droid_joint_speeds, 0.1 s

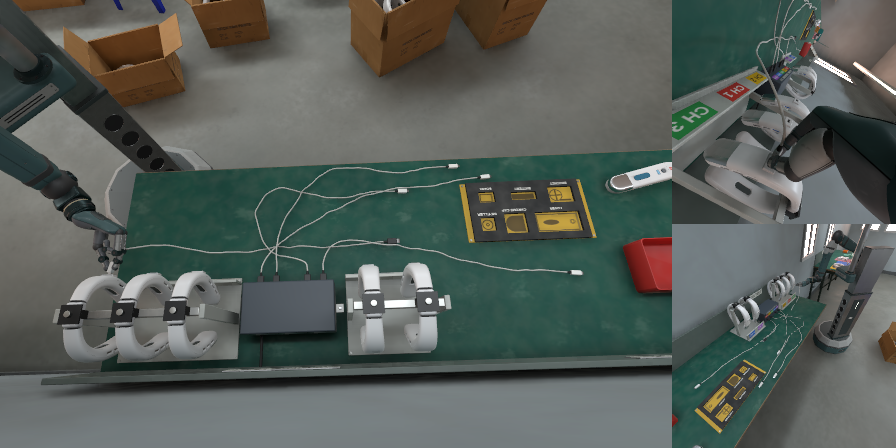R joints -84 59 113 -71 -78, 149 617 177, 66 70 -27, -72 70 5, 0, tips 19 35 124, 16 56 125, 7 45 63. Torso joints 716. Base. Camera -104 1168 989, -22 -25 -94, -67 74 -3

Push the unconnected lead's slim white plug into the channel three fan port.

[0.01, 0.02, -0.04, 0.02, 0.00, 1.00, 0.000, 0.000, 0.000, 0.000, 0.000, 0.000, 0.000, 0.000, 0.000, 0.000, 0.000, 0.000, 0.00]
